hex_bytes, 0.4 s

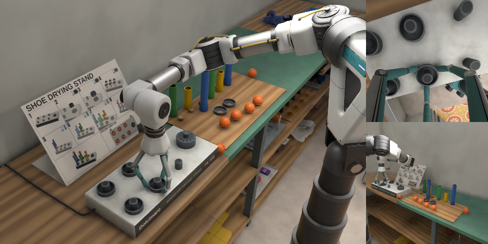R -73 849 846, 0 100 0, 99 0 12, 55, tips 0 -33 200, 29 17 199, -30 17 199. Base. Camera 1742, 1 58 81, 100 -1 0

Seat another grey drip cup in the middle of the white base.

8008008008008008009B78007968038548368047AD837804800800800
